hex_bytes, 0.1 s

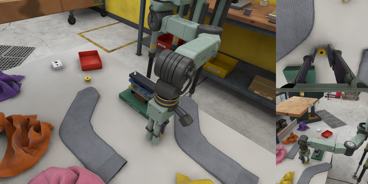R 96 460 336, 0 100 0, -72 0 -69, 35. Base. Camera 480, 5 66 75, 100 -7 0

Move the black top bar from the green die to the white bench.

8008007A1800800800B4B800800800
